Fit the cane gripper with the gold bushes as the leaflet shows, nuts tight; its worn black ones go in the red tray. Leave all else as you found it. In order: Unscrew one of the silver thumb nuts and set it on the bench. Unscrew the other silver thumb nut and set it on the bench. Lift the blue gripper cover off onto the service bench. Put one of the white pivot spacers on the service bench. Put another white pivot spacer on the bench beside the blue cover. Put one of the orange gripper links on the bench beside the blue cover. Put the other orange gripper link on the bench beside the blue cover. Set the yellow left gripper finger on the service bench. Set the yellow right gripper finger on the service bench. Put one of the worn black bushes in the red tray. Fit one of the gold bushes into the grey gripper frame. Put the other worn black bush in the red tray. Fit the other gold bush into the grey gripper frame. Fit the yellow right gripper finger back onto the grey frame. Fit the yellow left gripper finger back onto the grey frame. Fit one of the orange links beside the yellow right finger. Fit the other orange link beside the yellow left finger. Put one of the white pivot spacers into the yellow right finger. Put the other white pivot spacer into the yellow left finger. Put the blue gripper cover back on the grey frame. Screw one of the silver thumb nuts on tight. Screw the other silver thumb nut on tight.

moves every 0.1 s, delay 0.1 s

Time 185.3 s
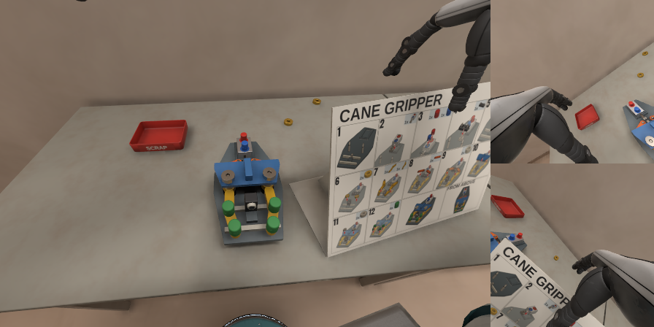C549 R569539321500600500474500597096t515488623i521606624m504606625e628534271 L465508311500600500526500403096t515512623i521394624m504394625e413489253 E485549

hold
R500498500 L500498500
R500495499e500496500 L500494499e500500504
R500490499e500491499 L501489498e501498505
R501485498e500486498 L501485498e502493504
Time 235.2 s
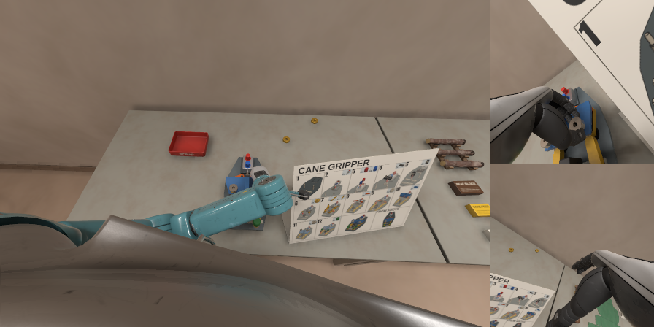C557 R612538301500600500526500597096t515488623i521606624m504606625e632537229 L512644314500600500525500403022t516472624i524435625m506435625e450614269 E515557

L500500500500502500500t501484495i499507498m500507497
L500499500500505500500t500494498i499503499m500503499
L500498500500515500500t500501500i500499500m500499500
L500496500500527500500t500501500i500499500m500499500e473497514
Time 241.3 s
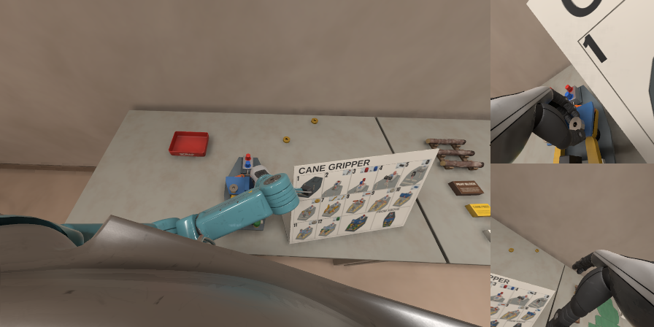C557 R612538301500600500526500597096t515488623i521606624m504606625e632537229 L512643314500600500535500406022t516472625i524435625m506435625e454614266 E515557

L499480502500501500500
L495476508500506500500
L489479517500513500500
L482488528500521500500
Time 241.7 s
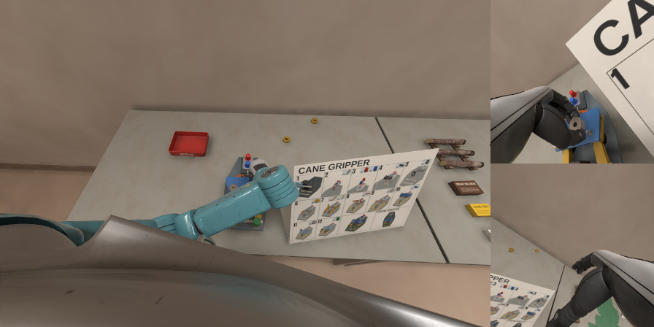C557 R612538301500600500526500597096t515488623i521606624m504606625e632537229 L511636315500600500532500405022t516472625i524435625m506435625e454613269 E515557

L476496537500528500500
L473500542500531500500
L472502544500532500500e446484527
L472505544500533500500
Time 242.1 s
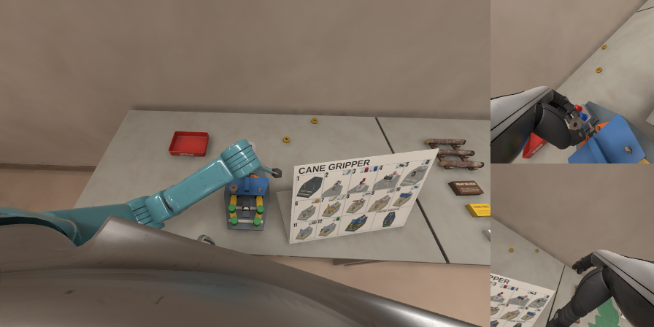C557 R612538301500600500526500597096t515488623i521606624m504606625e632537229 L501634332500600500489500401022t516472625i524435625m506435625e438611278 E515557

L472509543500533500500
L473515542500532499500
L474521541500530499500
L476531537500527499500
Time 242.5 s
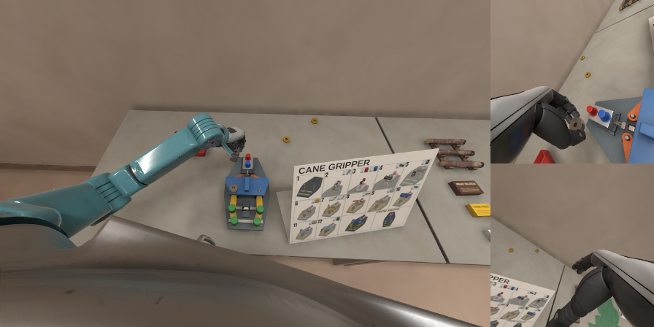C557 R612538301500600500526500597096t515488623i521606624m504606625e632537229 L490639349499600500445500417022t516472625i524435625m506435625e418602288 E515557

L479540533500523499500
L484547525500517499500
L489549516500511499500
L494541507500506500500
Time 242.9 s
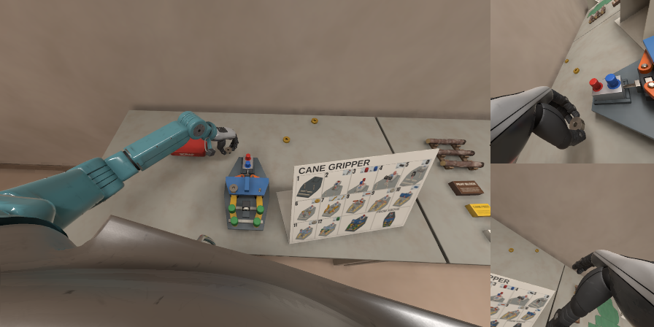C557 R612538301500600500526500597096t515488623i521606624m504606625e632537229 L482655362500600500422500437022t516472625i524435625m506435625e415596294 E515557

L498530502
L500519500t501480493
L500512499
hold
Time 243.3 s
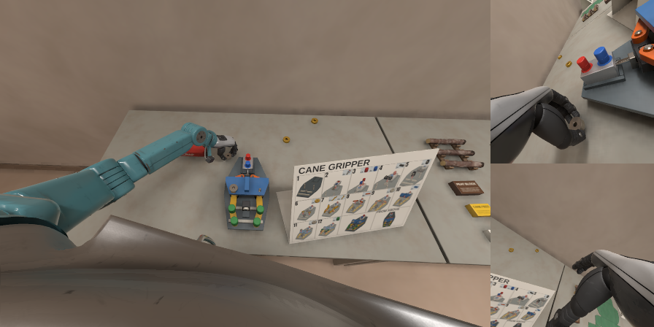C557 R612538301500600500526500597096t515488623i521606624m504606625e632537229 L481667363500600500420500440022t516472624i524435625m506435625e420597295 E515557

L500502500
hold
hold
hold
Lt500490498i499505499m500505499
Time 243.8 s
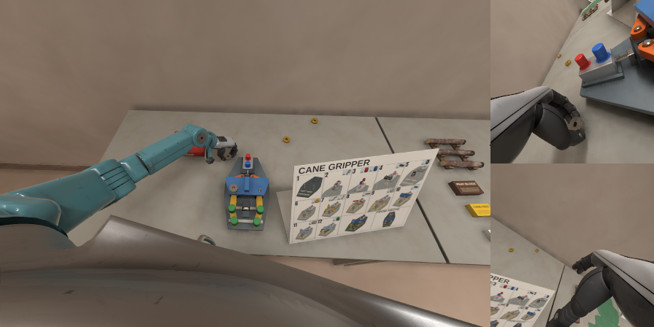C557 R612538301500600500526500597096t515488623i521606624m504606625e632537229 L481668363500600500420500439022t515472624i524435625m506435625e421598295 E515557

Lt500500501i500501500m500501500
L500499500500499500500t500501500i500499500m500499500
L500498500t500501500i500498500m500498500
L500491499500500500500t500501499i500497500m500498500
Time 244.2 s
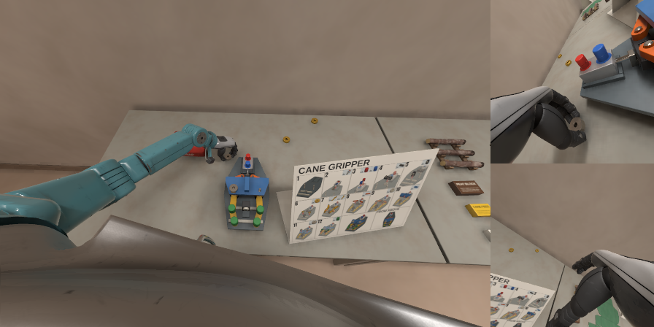C557 R612538301500600500526500597096t515488623i521606624m504606625e632537229 L481667363500600500421500439026t515474625i524434625m506434626e421598295 E515557

L500483500500501500500t500502500i500497500m500497500
L499480500t500505500i500495500m500495500
L500481500t500504500
L500485500
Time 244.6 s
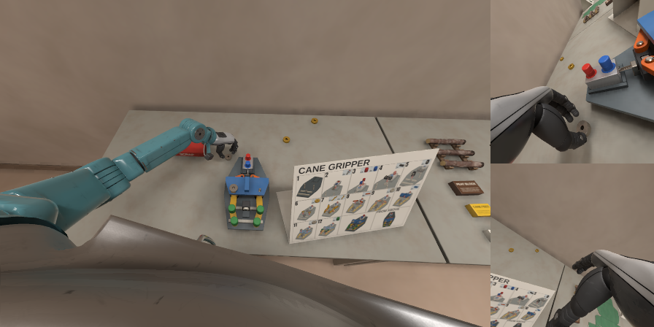C557 R612538301500600500526500597096t515488623i521606624m504606625e632537229 L481661363500600500420500439033t515478625i524429625m506429626e418596295 E515557

L500490500
hold
L500499500
hold
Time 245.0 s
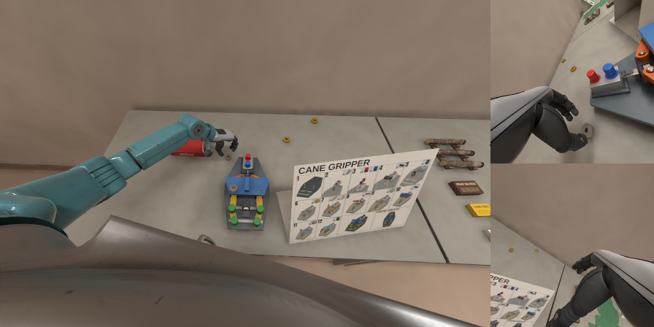C557 R612538301500600500526500597096t515488623i521606624m504606625e632537229 L481657363500600500420500439037t515479624i524428625m506427626e416595295 E515557

hold
L500500500e497496503
Le494490508
Le492486511
L500500500e492484511
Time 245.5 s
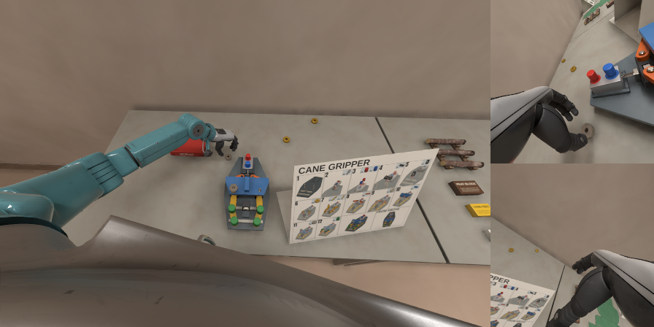C557 R612538301500600500526500597096t515488623i521606624m504606625e632537229 L481657363500600500420500439037t515479624i524428625m506427626e415593297 E515557

Le493484511
Le495484511
Le496487509
hold
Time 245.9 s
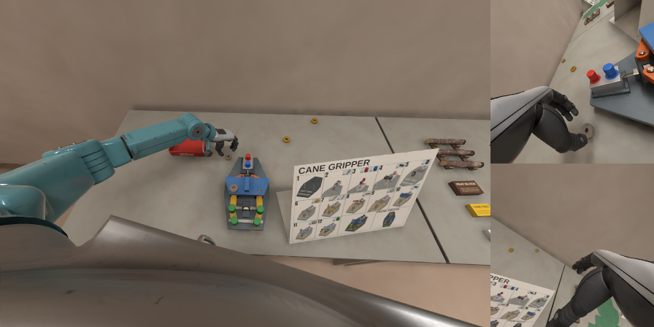C557 R612538301500600500526500597096t515488623i521606624m504606625e632537229 L481657363500600500420500439037t515479624i524428625m506427626e412587302 E515557

hold
hold
L501495495501507499500
L502491488501516499500
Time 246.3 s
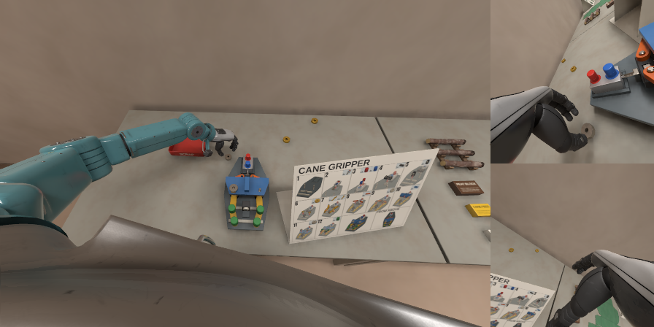C557 R612538301500600500526500597096t515488623i521606624m504606625e632537229 L481657363500600500420500440037t515479624i524428625m506427626e412585303 E515557

L503486480501527499500
L504483473500536499500
L506480470500542498500
L506479468500546497500
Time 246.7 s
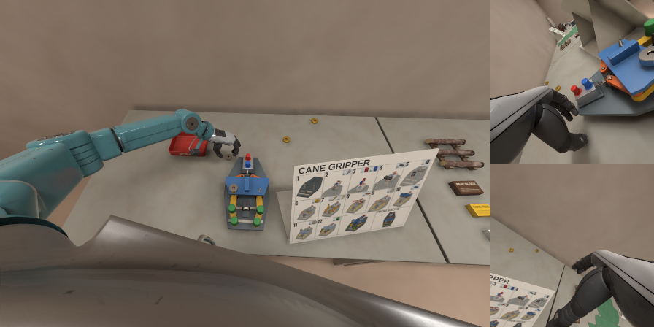C557 R612538301500600500526500597096t515488623i521606624m504606625e632537229 L482652355501600501404502471037t515479624i524428625m506427626e408582303 E515557

L507479467499547496500
L507480467498547497500
L507482466498547498500
L507484466498548498500
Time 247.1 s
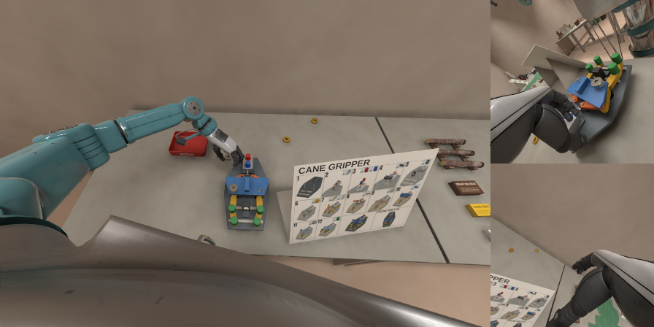C557 R612538301500600500526500597096t515488623i521606624m504606625e632537229 L485643341506600498407506536037t515479624i524428625m506427626e412580306 E515557

L507486466497548498500e529494515
L507489466497548499500e532494515
L507493467497546500500e534497512
L506497469497543500500e534500508
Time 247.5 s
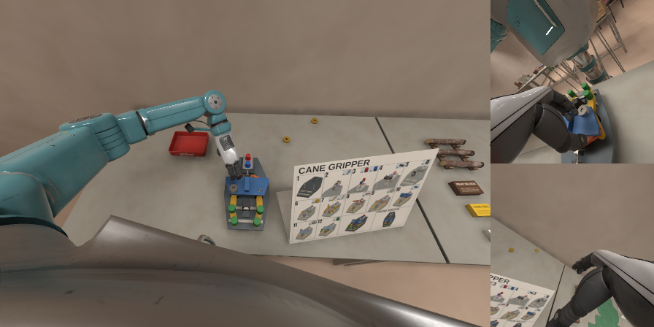C557 R612538301500600500526500597096t515488623i521606624m504606625e632537229 L488637325505599491459510591037t515479624i524428625m506427626e422578312 E515557

L505501476497534500500
L504504484498523501500
L502505490499514501500
L501504495500508501500
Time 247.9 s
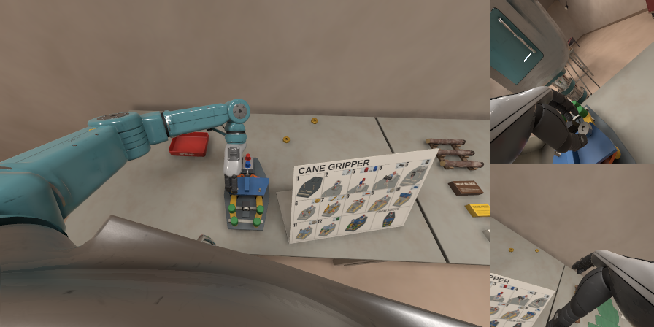C557 R612538301500600500526500597096t515488623i521606624m504606625e632537229 L490638316500599486502514599037t515479624i524428625m506427626e434579314 E515557

hold
L500500499500501500500
L500500499
hold
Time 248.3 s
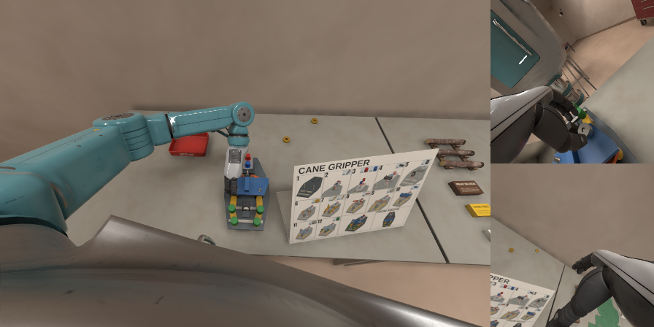C557 R612538301500600500526500597096t515488623i521606624m504606625e632537229 L490638315499599487507513599037t515479624i524428625m506427626e436579314 E515557

hold
L500509500
L500517500
L500517500
L500512501500500500500
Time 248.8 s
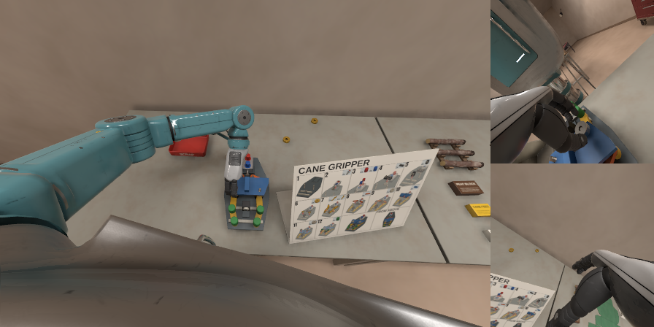C557 R612538301500600500526500597096t515488623i521606624m504606625e632537229 L490642315499599486507514599037t515479624i524428625m506427626e437581313 E515557

L500506500
hold
hold
Lt500496500i500503500m501504500
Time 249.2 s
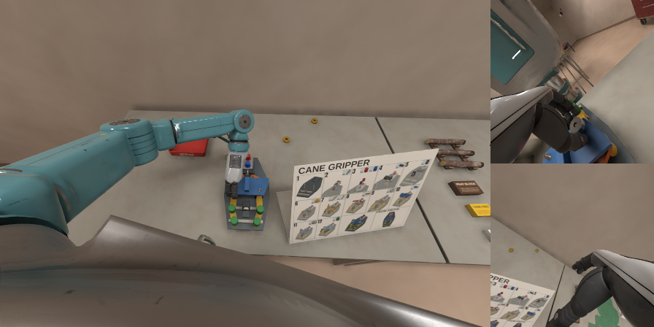C557 R612538301500600500526500597096t515488623i521606624m504606625e632537229 L490645315499599486507514599037t515479624i524428625m506427626e438582313 E515557

Lt500494500i500505500m501506499
Lt500494500i500505500m500506500
Lt500495500i500505500m500506500
Lt500501500i500505500m500505500
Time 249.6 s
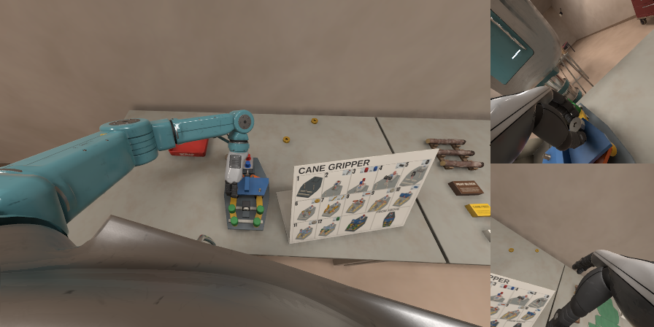C557 R612538301500600500526500597096t515488623i521606624m504606625e632537229 L490645315499599486507514599028t515475625i524432625m507433625e438582313 E515557

Lt500501500i500505500m500501500
L500501500t500497499i500501500m500502499
Lt501489498i499503499m500505498
Lt501482496i499506498m499509497
Lt502478494i498509497m499511496
L500500500500498500500
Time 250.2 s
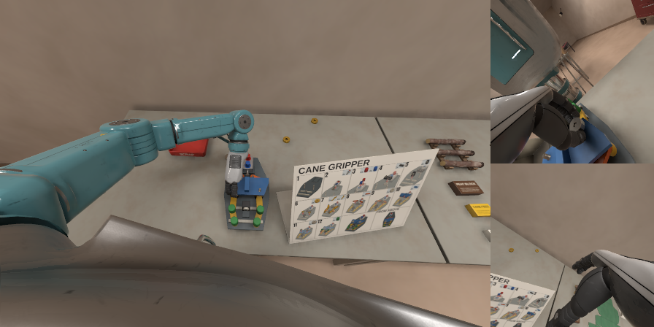C557 R612538301500600500526500597096t515488623i521606624m504606625e632537229 L490645315499599486507514599023t515473624i524436625m506435626e438582313 E515557

L500500500499487500500i498509497m500511496
L499500500499474500500
L499500499500461500500e458504490
L499500499500451500500t501486496i499506498m500509497
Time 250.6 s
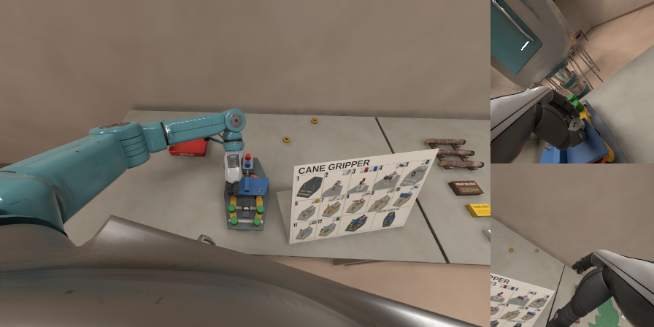C557 R612538301500600500526500597096t515488623i521606624m504606625e632537229 L489645315501599486488514598022t515473624i524436625m506435626e432583311 E515557

L499501499500446499500t502484495i499507498
L499501500500444499500t502481495i499508498m499510496
L499501500500444500500t502479494i499509497m499511495
L499501500500444500500e454493472
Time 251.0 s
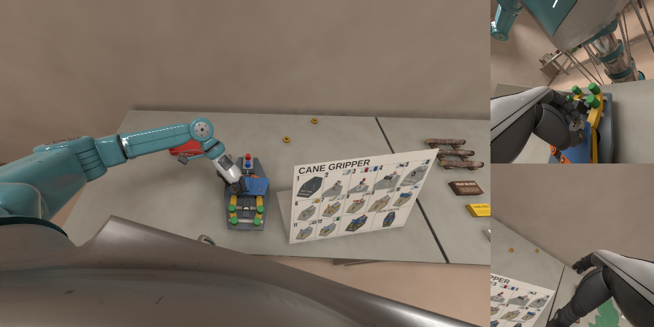C557 R612538301500600500526500597096t515488623i521606624m504606625e632537229 L490645315511599493418513556022t515473624i524436625m506435626e410584302 E515557

L500501499500449499500t502480494e465498471
L500501499500456499500m500511496e478513464
L500500499500458500500e489524459
L501500499500458500500
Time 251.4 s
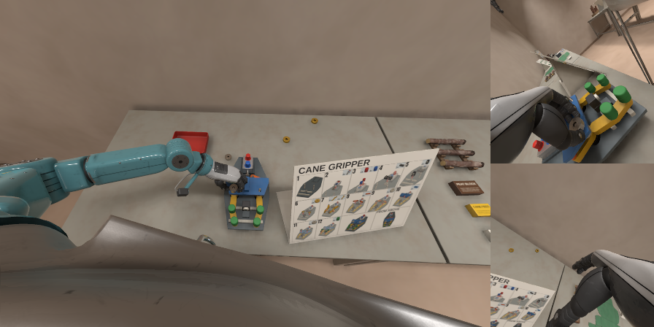C557 R612538301500600500526500597096t515488623i521606624m504606625e632537229 L489645315513599500401513497022t515472624i525436625m506435625e395585289 E515557

L501500499500457499500
L502500499501453499500e524545442
L502500500501447500500
L501500500500443500500
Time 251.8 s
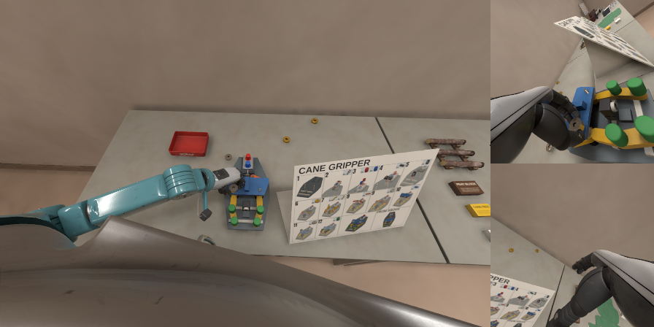C557 R612538301500600500526500597096t515488623i521606624m504606625e633537229 L490645314511599508422514439022t514473624i525436625m507435626e398600269 E515557

L501500501500442501500
L500500501500444501500e574524463
L501501500500446501500e562513494
L501500501500454501500e552507505
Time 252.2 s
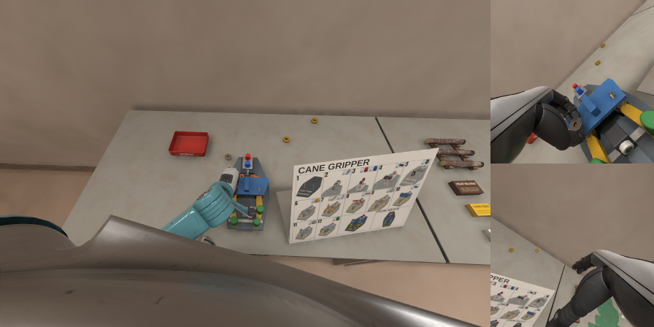C557 R612538301500600500526500597096t515488623i521606624m504606625e632537229 L489645315501599513501513401022t515473624i525436625m507435626e425615246 E515557

L500500501500464501500t503480494
L500500500500478501500
L500500500500491501500
Lt502483495i498507498m499510496
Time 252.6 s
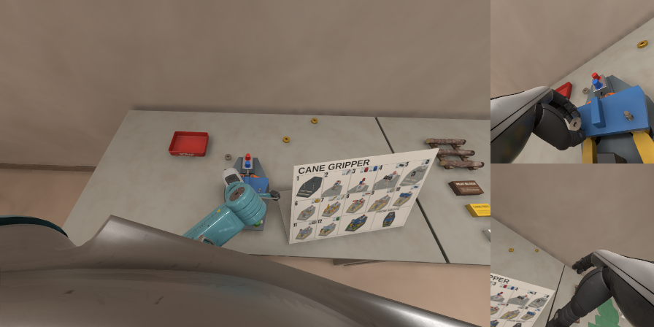C557 R612538301500600500526500597096t515488623i521606624m504606625e632537229 L489645315494599512543513411022t516473624i525436625m507435626e443617246 E515557

Lt502485496m499509496
Lt502483495m499510496
Lt501488497i499505499m500506498
L499500500501502500500t500497500i500501500m500501500
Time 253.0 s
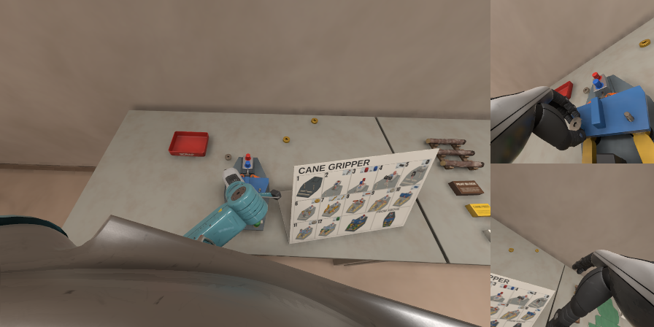C557 R612538301500600500526500597096t515488623i521606624m504606625e632537229 L490645315494599512544513411022t516473624i524436625m506436626e444617246 E515557

L499500500501507500500t500501500i500499500m500499500
L499499500500517500500t500501500i500499500m500498500
L499497500500529500500t500501500i500498500m500498500e460498508
L499495500500541500500t500502500i500498500m500497500
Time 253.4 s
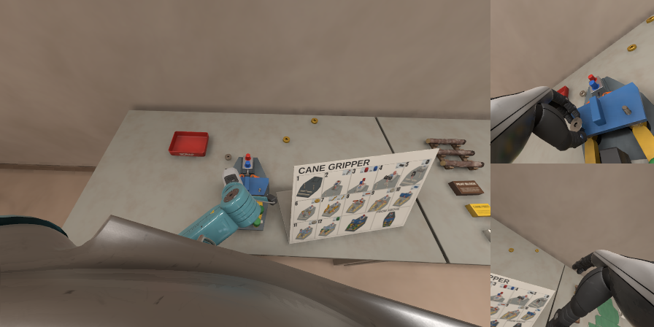C557 R612538301500600500526500597096t515488623i521606624m504606625e632537229 L489645315496599513528514405027t516476625i525434625m506434626e440617246 E515557

L499494500500550499500t499504500i500495500m500494500e430484527
L500495500499554499500t499504499e425473538
L500497500499556499500t499501499i499497500e430462547
L500499500499557499500i499498500m500499499
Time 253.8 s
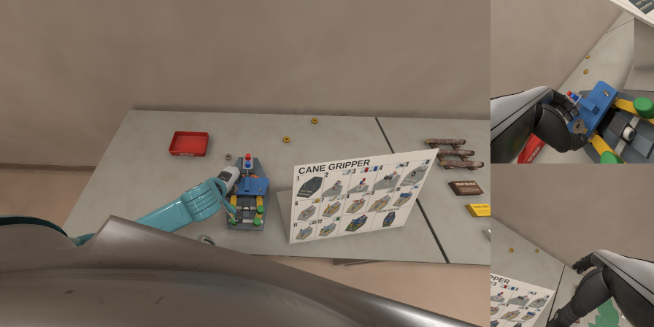C557 R612538301500600500526500597096t515488623i521606624m504606625e632537229 L490643315505599513459514410036t516479624i525430625m506428626e413611257 E515557

L499500500499555499500t500499500
L498499501499549499500
L499499502499543499500
L499499502499541499500
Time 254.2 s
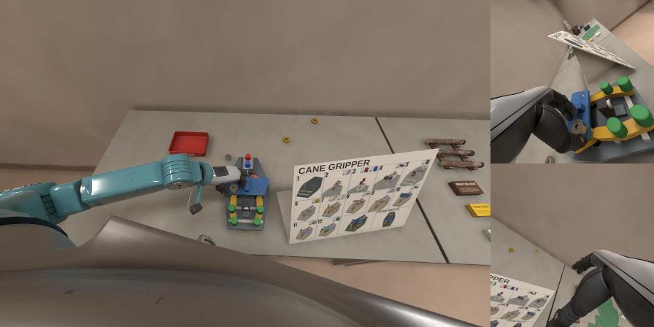C557 R612538301500600500526500597096t515488623i521606624m504606625e632537229 L490643314512599506408513463036t515479624i524428625m506428625e394592279 E515557

L499499503499540499500
L499499503499540499500
L501500502499544499500
L502499501499551499500
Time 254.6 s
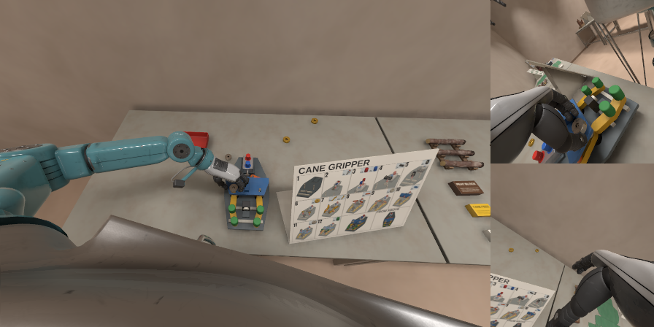C557 R612538301500600500526500597096t515488623i521606624m504606625e632537229 L489643315513599498403513520036t515478624i524428625m506428625e396581294 E515557

L503498501499555499500
L503498501499557500500
L502500500500557500500
L502501500500556501500
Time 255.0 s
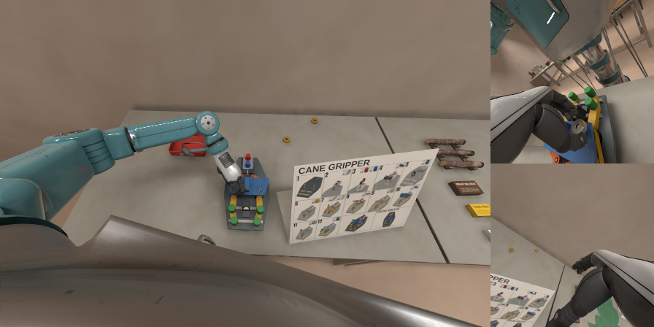C557 R612538301500600500526500597096t515488623i521606624m504606625e632537229 L489643315509599489437514577036t515478624i524428625m506428625e414582306 E515557

L502502500500555501500
L502504501500554501500
L502505500500546501500e547488510
L502503500501536501500e534486508
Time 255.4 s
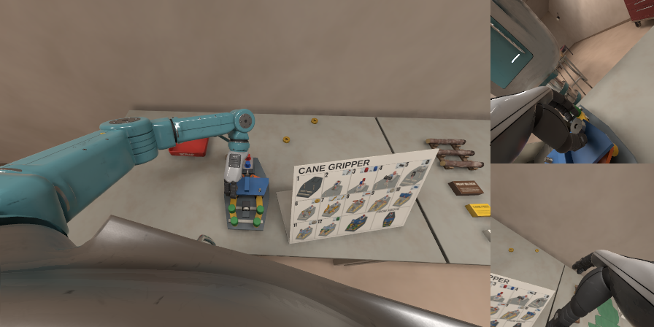C557 R612538301500600500526500597096t515488623i521606624m504606625e632537229 L489644315500599486511514598036t515478624i524428625m506428625e438581313 E515557

L500501501501522501500
L500501500
L500501500500502500500
hold
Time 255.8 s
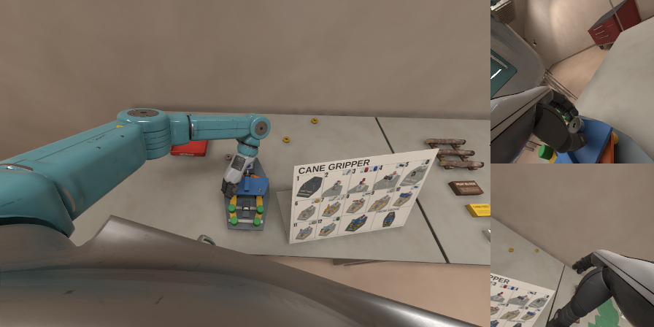C557 R612538301500600500526500597096t515488623i521606624m504606625e632537229 L489645315494599487544514589036t515478624i524428625m506428625e447578315 E515557

hold
Lt500497500i500504500m500503500
Lt500496500i500505500m500504500
Li500505500m500504500
Lt500497500i500505500m500504500
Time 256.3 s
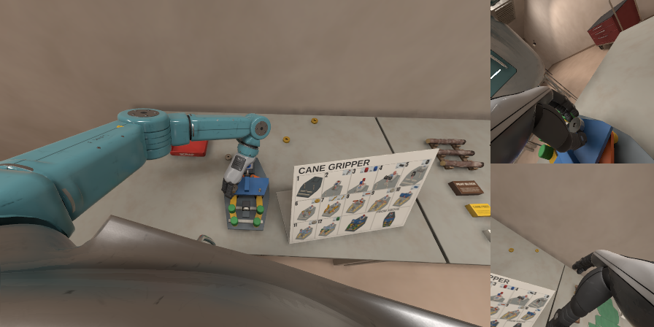C557 R612538301500600500526500597096t515488623i521606624m504606625e632537229 L490645315494599487544514589031t516476624i524431625m506430625e447578315 E515557

Lt500501500i500505500m500504500
Li500505500m500504500
Li500500499m500505500
L500500500t500494499i499503499m500502499
Lt501486497i499506498m500504498
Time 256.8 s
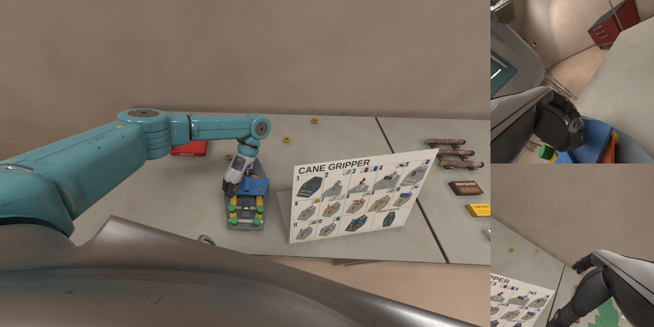C557 R612538301500600500526500597096t515488623i521606624m504606625e632537229 L490645315494599487544514589026t516476624i524435625m506435626e447578315 E515557

Lt501483496i499508498m500506497
L500500500500496500500t501487497i499507498m500505498
L500500500500484500500i499508498m499506498
L499500500500470500500
L499500500500456500500e460504497
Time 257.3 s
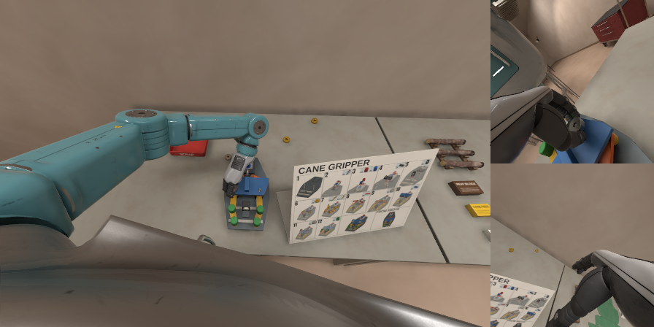C557 R612538301500600500526500597096t515488623i521606624m504606625e632537229 L490645315495599487540514591023t515474624i524436625m507435625e445578315 E515557

L499500500500447500500
L499500500500443500500t501486497m500506498
L499500500500442500500t501484496i498509497m500507497
L498500500500442500500t502482495i498510497m500508497e438501474
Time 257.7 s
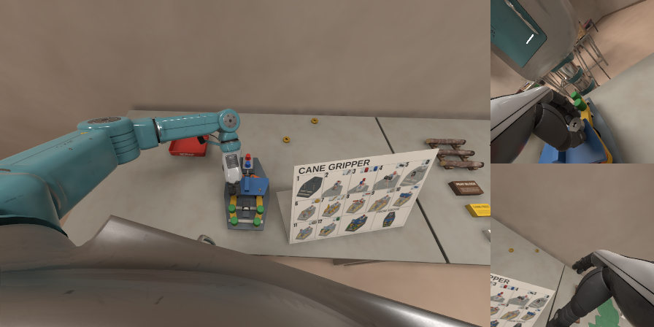C557 R612538301500600500526500597096t515488623i521606624m504606625e632537229 L490645315503599487476513596023t515474624i524437625m506435625e425581311 E515557

L499500500500444499500t502482495
L499500500500449499500
L499500500500454499500
L499501499500458499500
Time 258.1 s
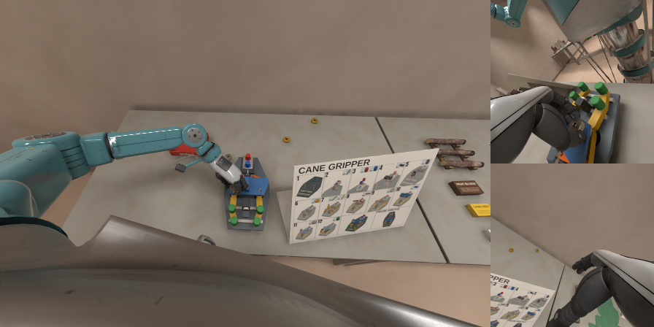C557 R612538301500600500526500597096t515488623i521606624m504606625e632537229 L490645315512599495409513540022t515473624i524437625m506435625e402580301 E515557

L499501499500461500500e480506475
L500500499500464500500e487520467
L500500498501463500500
L501500498501459500500
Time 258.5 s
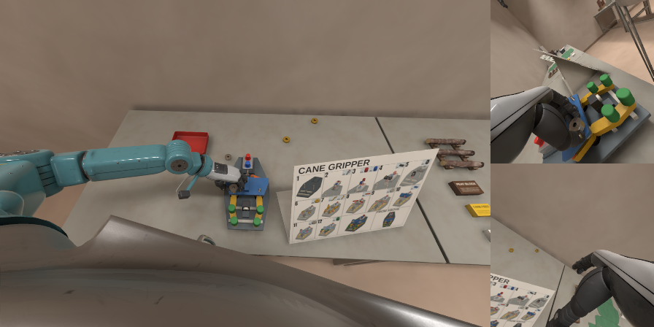C557 R612538301500600500526500597096t515488623i521606624m504606625e632537229 L490645315513599501402513484022t515473624i524437625m506435625e393583290 E515557

L501500499501456500500
L501500500501451500500
L501500500501445501500
L500500500501441501500
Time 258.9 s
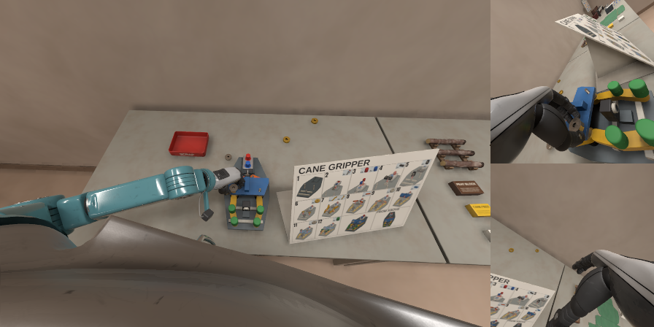C557 R612538301500600500526500597096t515488623i521606624m504606625e632537229 L490645315510599509430513430022t514473624i524437625m506435625e398599271 E515557

L500500500501440501500e575539451
L500500500501441501500
L500500500500443502500
L500500500500451502500t503482495e570505489
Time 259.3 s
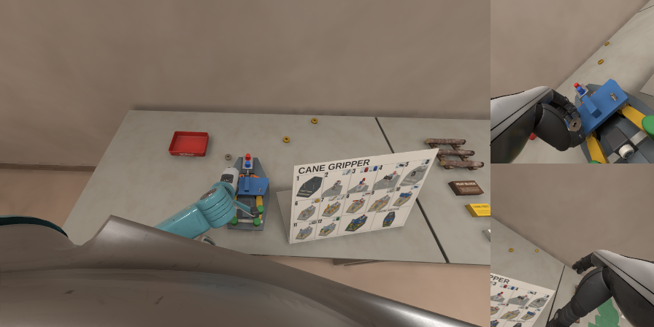C557 R612538301500600500526500597096t515488623i521606624m504606625e632537229 L490645315500599514506514401022t515473624i524437625m506436625e427616251 E515557

L501500500500462502500t503484496m500506498e549500502
L500500500500477501500t503482495m500507497
hold
Lt502487497i498508498m500505498
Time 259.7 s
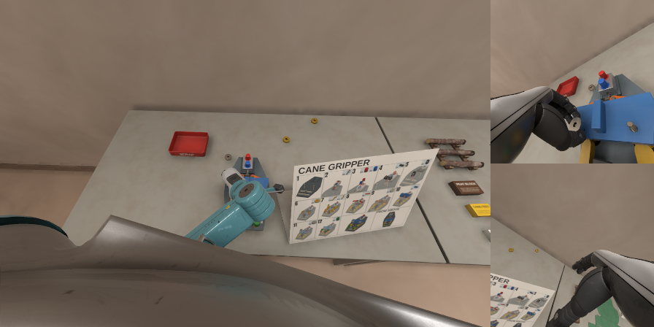C557 R612538301500600500526500597096t515488623i521606624m504606625e632537229 L490645315492599511558514420022t516474624i524437625m506436625e449617249 E515557

Lt501487497
Lt501488497
Lt501492498i499505498m500503499
L500500499500501500500t500498500i500501500m500501500
L500499499500506500500t500501500i500499500m500499500
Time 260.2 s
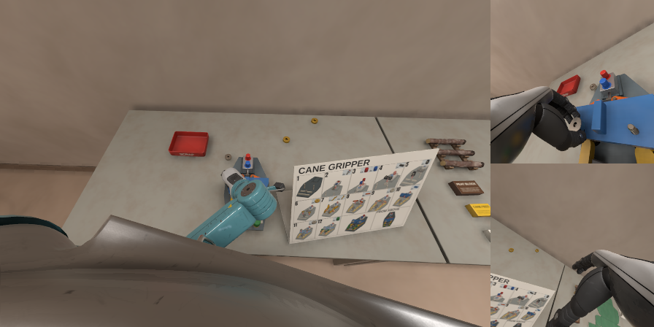C557 R612538301500600500526500597096t515488623i521606624m504606625e632537229 L490645315491599511559514420023t516474624i524436626m506436625e450617249 E515557

L499498500500518500500t500501500i500499500m500499500e474501503
L499496500500531500500t500502500i500498500m500498500
L499494500500544500500t500502500i500498500m500497500
L499494500500553500500t499504500i500493500m500495500e427489520
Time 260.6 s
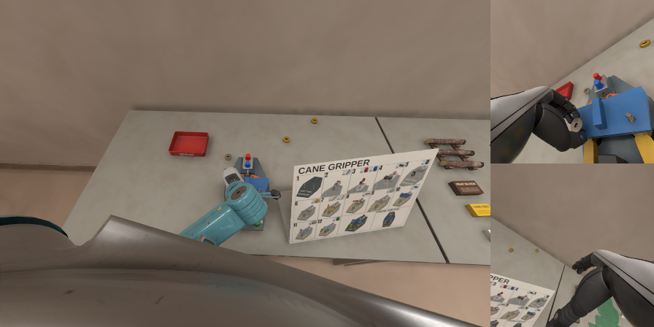C557 R612538301500600500526500597096t515488623i521606624m504606625e632537229 L489644315493599512544514411027t516476624i524434626m506434625e440617250 E515557

L499496500499558499500i500495500e420478532
L499498500499559499500t499501500m500497500e423466542
L500499500499559499500
L500500499499558499500
